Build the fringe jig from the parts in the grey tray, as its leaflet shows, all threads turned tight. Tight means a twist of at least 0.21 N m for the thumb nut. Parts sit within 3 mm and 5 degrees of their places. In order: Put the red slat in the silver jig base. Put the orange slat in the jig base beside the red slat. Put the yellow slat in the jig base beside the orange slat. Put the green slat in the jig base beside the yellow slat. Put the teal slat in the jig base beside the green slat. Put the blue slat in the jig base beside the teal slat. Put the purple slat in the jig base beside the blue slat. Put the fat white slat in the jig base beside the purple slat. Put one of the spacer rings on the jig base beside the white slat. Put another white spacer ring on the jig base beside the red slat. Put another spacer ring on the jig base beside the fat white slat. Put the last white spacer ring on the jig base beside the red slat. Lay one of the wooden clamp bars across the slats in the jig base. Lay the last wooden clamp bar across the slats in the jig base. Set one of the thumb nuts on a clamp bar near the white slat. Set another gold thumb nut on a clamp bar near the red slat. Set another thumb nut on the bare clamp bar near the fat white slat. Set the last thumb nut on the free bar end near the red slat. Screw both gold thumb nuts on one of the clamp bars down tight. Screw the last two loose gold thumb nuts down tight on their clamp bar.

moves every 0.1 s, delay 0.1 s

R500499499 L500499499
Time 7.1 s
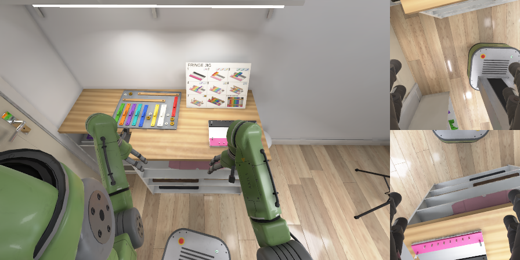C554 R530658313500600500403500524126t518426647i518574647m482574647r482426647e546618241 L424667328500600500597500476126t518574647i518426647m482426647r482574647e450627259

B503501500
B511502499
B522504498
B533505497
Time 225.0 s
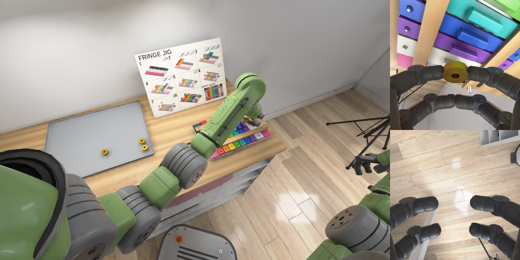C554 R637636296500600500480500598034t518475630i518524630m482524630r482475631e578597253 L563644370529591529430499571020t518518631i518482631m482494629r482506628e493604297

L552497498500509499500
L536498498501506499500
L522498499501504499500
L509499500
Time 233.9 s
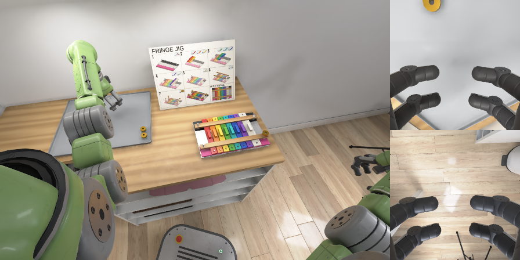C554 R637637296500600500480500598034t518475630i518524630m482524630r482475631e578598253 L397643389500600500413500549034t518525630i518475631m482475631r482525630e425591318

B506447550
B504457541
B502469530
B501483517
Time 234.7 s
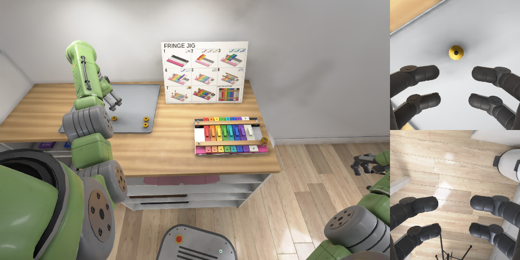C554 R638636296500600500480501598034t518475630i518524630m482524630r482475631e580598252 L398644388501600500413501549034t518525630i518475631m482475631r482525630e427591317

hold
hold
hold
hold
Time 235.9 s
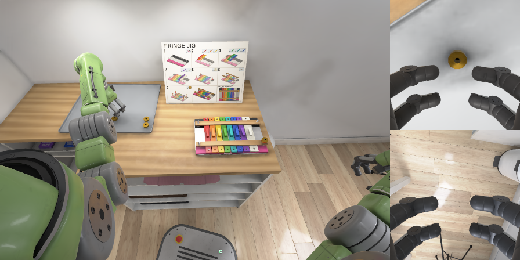C554 R638636296500600500480500598034t518475630i518524630m482524630r482475631e579598252 L398656388501600500413501550034t518525630i518475631m482475631r482525630e426598317

L500501499
hold
hold
L500503499e500496500
L499509499
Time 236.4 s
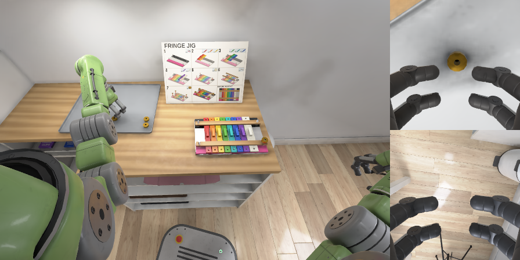C554 R638637296500600500480500598034t518475630i518524630m482524630r482475631e579598253 L397657388500600500413500549034t518525630i518475631m482475631r482525630e426598317

L499516499
L499521499
L500518500
L500511500
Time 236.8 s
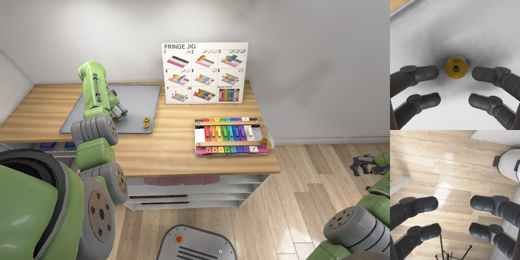C554 R638638296500600500480500598034t518475630i518524630m482524630r482475631e579599253 L397665389501600500413501549034t518525630i518475631m482475631r482525630e426601317

L501504499
hold
hold
L500499499
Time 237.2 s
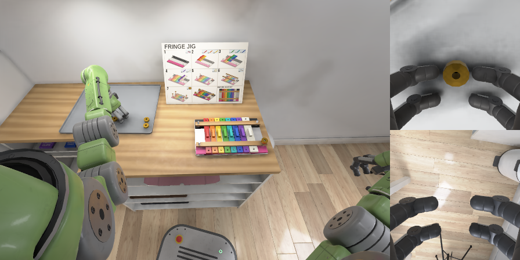C554 R638637296500600500480500598034t518475630i518524630m482524630r482475631e579599253 L397666389500600500413500549034t518525630i518475631m482475631r482525630e426601317

Lt500497500i500503500m500503500r500497500
Lt500494500i500505500m500505500r500495500
Lt500495500i500505500
Li500505500m500505500r500495500
Lt500503500i500501500m500505500r500495500
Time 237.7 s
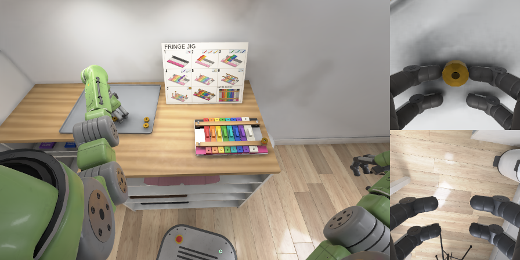C554 R638637296500600500480500598034t518475630i518524630m482524630r482475631e579599252 L397666389500600500413500549026t518521631i518479631m482480631r482520630e426601317

Lm500505500r500495500
Lm500505500r500495500
L500499499m500505500r500495500
Lm500505500r500495500
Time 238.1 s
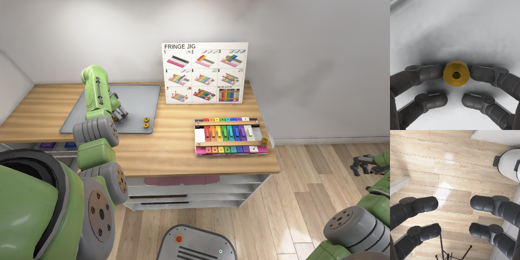C554 R638638296500600500480500598034t518475630i518524630m482524630r482475631e579599253 L397666389500600500413500549028t518524631i518479631m482486631r482514630e426601317

Lt500497500i500503499m500501500r500499500
Lt500493498i500507497m500504497r500496497
Lt500490497i500512495m500508495r500492495
L500497499t500491497i500512495m500509495r500491495
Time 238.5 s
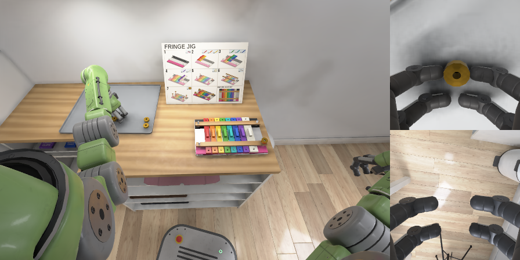C554 R638637296500600500480500598034t518475630i518524630m482524630r482475631e579599253 L397666389500600500413500549024t518521630i518481630m482489629r482511629e426601317

L500490499t500492497i500513495m500507497r500493497
L501480499i500511495m500503499r500497499
L505463497500499500500t500495498i500508497m500500501r500500501
L512451494i500506498m500499501r500501501
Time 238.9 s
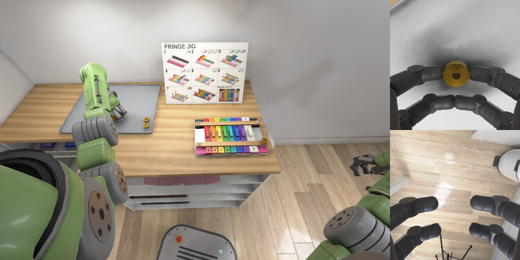C554 R638637296500600500480500598034t518475630i518524630m482524630r482475631e579599252 L397661389500600500413500549022t518520631i518482631m482494627r482506627e426598316

L532460488i500507498
L552480481t500494497i500508496m500501499r500499499
L564494477499500500500i500510496m500503499r500498499
L565497476t500493496i500511494m500504498r500497498
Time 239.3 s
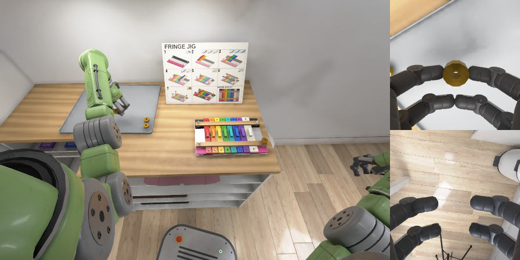C554 R638637296500600500480500598034t518475630i518524630m482524630r482475631e579599253 L416648382500600501413499549023t519520631i518481631m482493628r482507628e436598308

L565499476t500492496i500512494m500504498r500496498
L565499476i500513494m500504498r500495498
L565499477499499499500t500492496
L565499477e524505480
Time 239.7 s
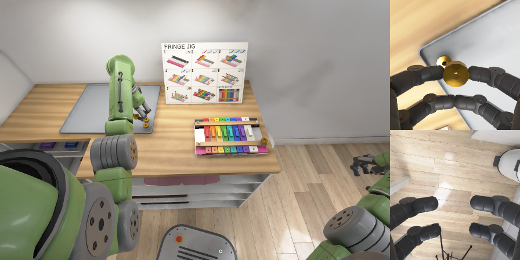C554 R637638296500600500480500598034t518475630i518524630m482524630r482475631e578599253 L439647374499600501412499548022t519520631i518482631m482494628r482506628e448600297

L565500476
L565500476
L565499476
L565499476499499499500
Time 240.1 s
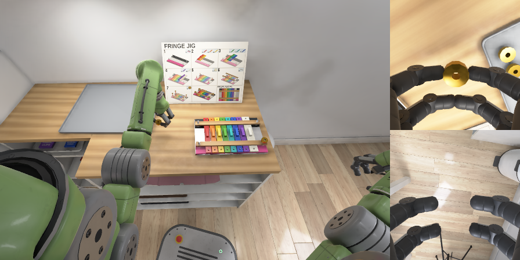C554 R637637296500600500480500598034t518475630i518524630m482524630r482475631e578598253 L469646364499600501412499548022t519520631i518482631m482494628r482506628e457600289

L565499477
L564500477
L558500479
L550500481
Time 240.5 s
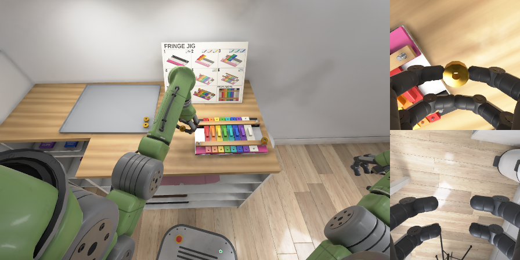C554 R637637296500600500480500598034t518475630i518524630m482524630r482475631e578598253 L494646355499600501412499547022t519520631i518482631m482494628r482506628e465600285

L535499486
L521499491
L509499496i500511495r500497498
Lt500495498i500508497m500501500r500500499
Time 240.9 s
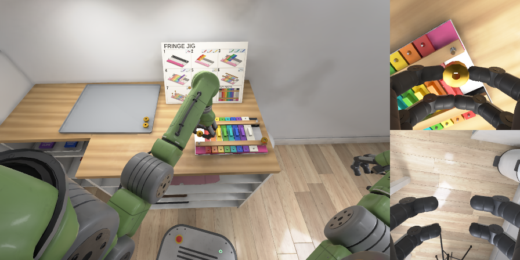C554 R637637296500600500480500598034t518475630i518524630m482524630r482475631e578598253 L505646351500600500412499547022t519520631i518482631m482494628r482506628e469599285

Lt500496498i500506498m500499501r500501501
hold
L499499499m500499500
Li500507497
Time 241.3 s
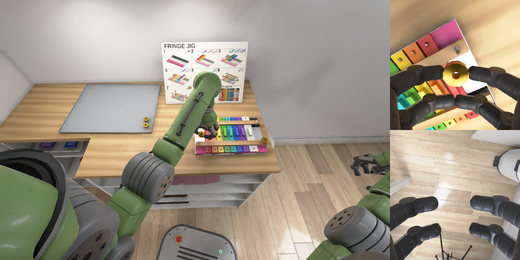C554 R637637296500600500480500598034t518475630i518524630m482524630r482475631e578598253 L505646351500600500412500547023t519520631i518481631m482493629r482508629e469599285

hold
L498499499
hold
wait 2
Re500499501 L498501499e500506501
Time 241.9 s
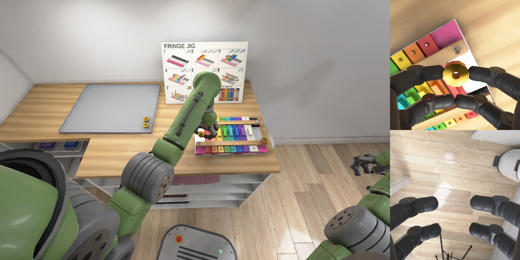C554 R637637296500600500480500598034t518475630i518524630m482524630r482475631e578598253 L505646351500600500412500547023t519520631i518481631m482492629r482508629e469599285

Re500498501 L497504497e499509500
L495508495
L494510493
L495513493
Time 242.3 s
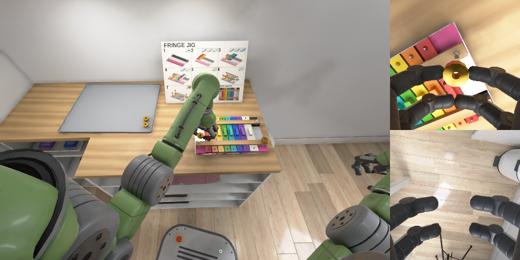C554 R637636296500600500480500598034t518475630i518524630m482524630r482475631e578597253 L503649349500600500412500547023t519520631i518481631m482492629r482508629e467602283

L496515495
L497515497
L498513499
L499509500
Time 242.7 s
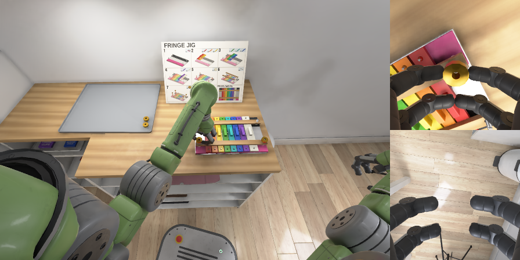C554 R637636296500600500480500598034t518475630i518524630m482524630r482475631e578597253 L503655348500600500412500547023t519520631i518481631m482492629r482508629e467605282

L499505500
L499501499
Li500508496m500501499r500499499
Li500507497r500500499
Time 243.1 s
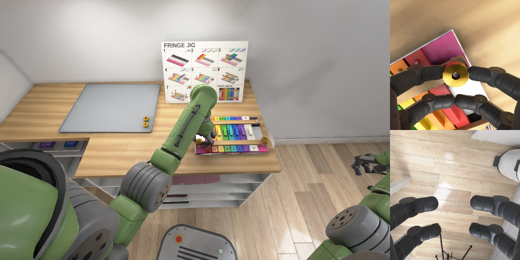C554 R637636296500600500480500598034t518475630i518524630m482524630r482475631e578597253 L503656348500600500412500547023t519520631i518481631m482493628r482507628e466606282

hold
Lt500497499i500505498
Lt500499499i500502499m500500501
L499499500t500501500i500499500m500499500
Lt500501500i500499500m500498500r500501500
L499499499t500502500i500498500m500497500r500502501
L499499499t500503500i500498500m500497500r500503501
Lt500505500i500495500m500492501r500508501
Lt500505500i500493499m500486501r500515501
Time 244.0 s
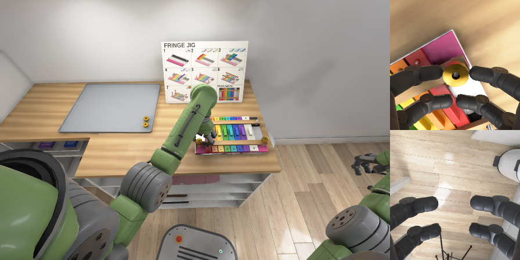C554 R637636296500600500480500598034t518475630i518524630m482524630r482475631e578597253 L503656349500600500412500547030t519524631i518478632m482489628r482511629e467606282

Lt500502499i500496499m500487501r500513501
L499498499i500499499m500491501r500510501e501503502
Re501500501 L499495499t500498500i500501500e501505502
L499488499m500498501r500502501e502500503
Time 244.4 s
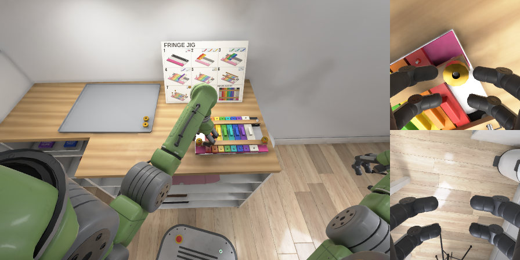C554 R637635296500600500480500598034t518475630i518524630m482524630r482475631e578596253 L503654348500600500412500547036t519526630i518474631m482476630r482524630e467606282

L498480500e502495504
L491475503501501499500e499497505
Re501501501 L481475507503502498500e495502504
Re501499501 L464482515505504497500e488511502
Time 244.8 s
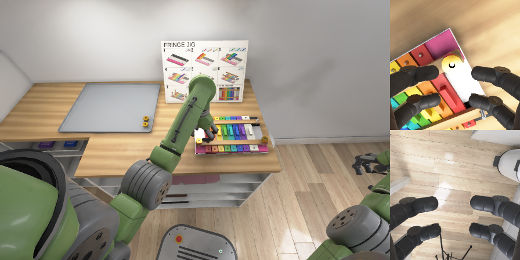C554 R637635296500600500480500598034t518475630i518524630m482524630r482475631e578596253 L498644351502600503413500549034t519525631i518475631m482475630r482525631e466606283

L448491522508507496500
L440498525509508494500
L439499526510508494500
L439500526510508494500
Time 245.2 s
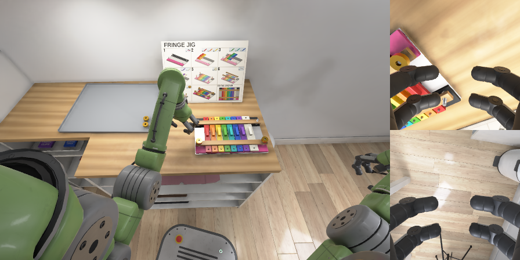C554 R638635296500600500480500598034t518475630i518524630m482524630r482475631e578596253 L475643362511598515419501558034t519525631i518475631m482475630r482525631e457613283

L440502526510508494500
L441507525509508493500
L442512525509508493500
L448516522508507494500
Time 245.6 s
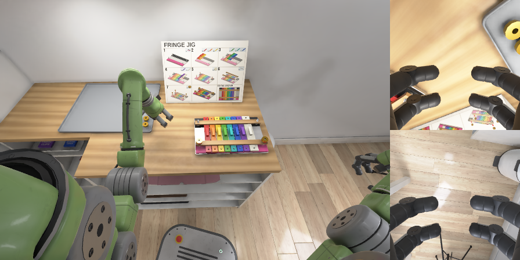C554 R637635296500600500480500598034t518475630i518524630m482524630r482475631e578596253 L454646372522595524425501567034t519525631i518475631m482475630r482525631e447619287

L456519518507506495500
L470516513506504496500
L483510508504503497500
L493505503
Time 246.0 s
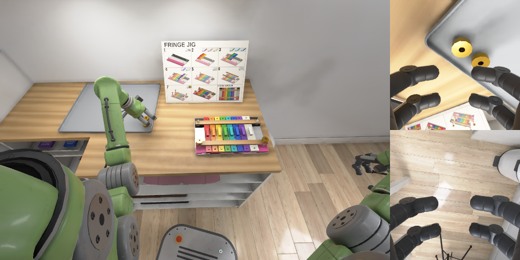C554 R638635296500600500480500598034t518475630i518524630m482524630r482475631e579596253 L440652378531591529430501572034t519525631i518475631m482475630r482525631e441622290

L498502500
hold
hold
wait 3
L501499499
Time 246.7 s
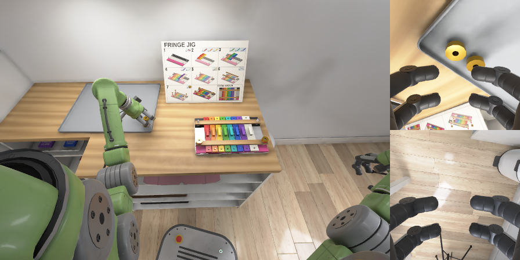C554 R638635296500600500480500598034t518475630i518524630m482524630r482475631e578596253 L440652378531591529431500572034t519525631i518475631m482475630r482525631e441622290

hold
hold
hold
L499504500t500498499i500502499m500502499r500498499e501497497
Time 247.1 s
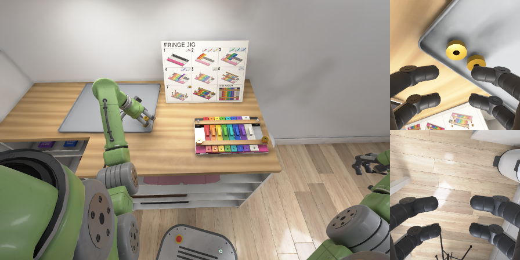C554 R638635296500600500480500598034t518475630i518524630m482524630r482475631e578596253 L440652378531591529431500572034t519525631i518475631m482475630r482525631e441622290

L499509500t500496498i500506498m500505498r500494498
L499516499500499500500t500499499i500502499m500502499r500498499
L500521499t500497500i500505499m500504499r500495499
L500518499t500501501i500498501m500498501r500502501
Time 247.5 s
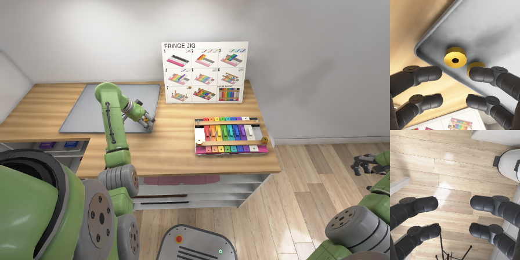C554 R638637296500600500480500598034t518475630i518524630m482524630r482475631e578597253 L440661378530591529430501572027t519522630i518479629m482479629r482521629e441624289

L500511499t500501501
hold
Lm500499501
hold
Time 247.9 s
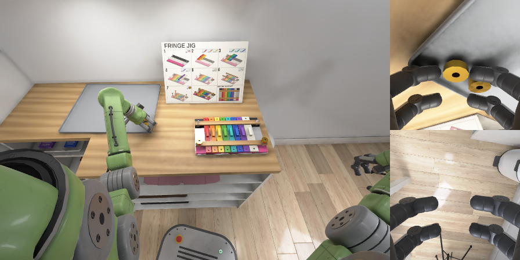C554 R638637296500600500480500598034t518475630i518524630m482524630r482475631e578597253 L440663378530591529430500571031t519523630i518477630m482477631r482523630e441625288

hold
Lt500494500i500505500m500505500r500495500
hold
Lm500505500
Lt500502500i500499500m500505500r500495500
Lm500505500r500495500
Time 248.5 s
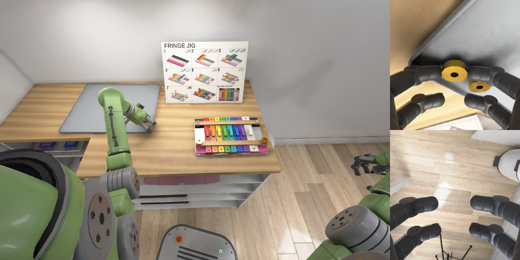C554 R638637296500600500480500598034t518475630i518524630m482524630r482475631e578597253 L440662378530591529430500571025t519520631i518479631m482482631r482518630e441625288

Lm500505500
Lm500505500r500495500
Lm500505500r500495500
Lt500496499i500503499m500502499r500498499
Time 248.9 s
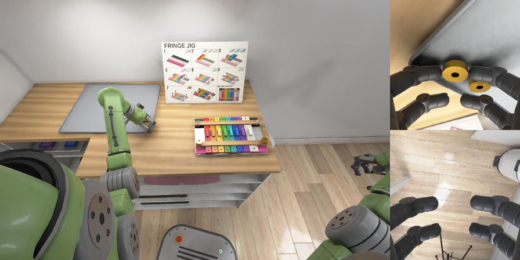C554 R638637296500600500480500598034t518475630i518524630m482524630r482475631e578597253 L440663378530591529430500571028t519522631i518478631m482488631r482512630e441625288

Lt500493498i500508497m500505497r500495497
Lt500491496i500512495m500508495r500492495
Li500512495
L499495500t500492496i500512495m500506497r500494497
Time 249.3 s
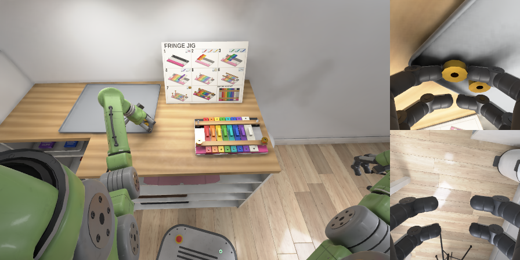C554 R638637296500600500480500598034t518475630i518524630m482524630r482475631e578597253 L440663378530591529430500571023t519519630i518480630m482493627r482507627e441625288

L500487500t500492497
L505473499t500494498i500509497m500502500r500499500
L515458499500501500500t500496498i500506498m500499501r500501501
L532460499500502500500
